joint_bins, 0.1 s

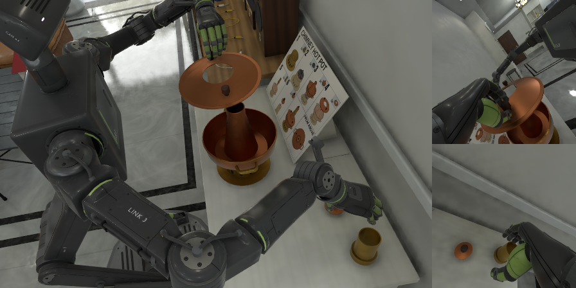R joints 82 56 -92 84 -121 53 -118, 608 -344 877, 4 14 -99, 94 -33 -1, 73, tips 15 3 124, 21 91 125, 4 91 125, -13 92 122, -27 91 108. L joints 63 55 -40 98 -47 79 131, 415 160 1089, -8 -49 -87, 4 87 -49, 15, tips 15 -32 124, 21 -65 126, 3 -60 126, -12 -56 122, -27 -57 109. Torso joints 389. Base. Camera 282 -697 1623, 7 68 -73, 95 -26 -15

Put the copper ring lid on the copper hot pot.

125 126 129 113 135 121 120 195 128 128 128 128 128 128 128 128 128 128 128 128 128 128 128 131 115 122 120 122 128 124 0 128 128 128 128 128 128 128 128 128 128 128 128 128 128 128 128 128 128 128
